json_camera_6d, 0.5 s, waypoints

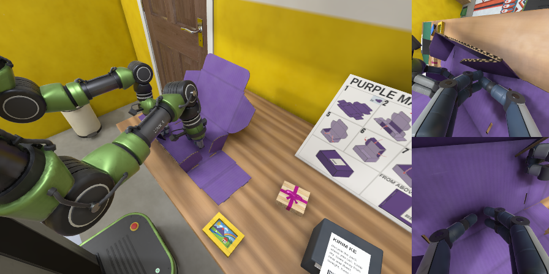R -45 8 731, -6 32 94, -55 -80 24, 11, tips 0 -14 145, 12 14 147, -12 14 147. L -168 -19 753, 49 87 3, -54 28 79, 0, tips 0 5 144, 12 -3 146, -12 -3 146. Base. Camera 1371, -3 -70 -71
{"right": {"position": [-0.045, 0.008, 0.731], "rotation": [-0.833, 0.505, -0.228, -0.550, -0.800, 0.238], "gripper": 0.011, "thumb": [0.000, -0.014, 0.145], "index": [0.012, 0.014, 0.147], "middle": [-0.012, 0.014, 0.147]}, "left": {"position": [-0.168, -0.019, 0.753], "rotation": [-0.684, 0.400, -0.610, -0.544, 0.277, 0.792], "gripper": 0.000, "thumb": [0.000, 0.005, 0.144], "index": [0.012, -0.003, 0.146], "middle": [-0.012, -0.003, 0.146]}, "base": [0.000, 0.000, 0.000]}

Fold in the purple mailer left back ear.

{"right": {"position": [-0.045, 0.019, 0.739], "rotation": [-0.833, 0.502, -0.232, -0.550, -0.800, 0.239], "gripper": 0.043, "thumb": [0.000, -0.046, 0.150], "index": [0.012, 0.014, 0.146], "middle": [-0.012, 0.014, 0.146]}, "left": {"position": [-0.218, -0.082, 0.808], "rotation": [-0.724, 0.502, -0.473, -0.441, 0.190, 0.877], "gripper": 0.000, "thumb": [0.000, 0.005, 0.144], "index": [0.012, -0.003, 0.145], "middle": [-0.012, -0.002, 0.146]}, "base": [0.000, 0.000, 0.000]}
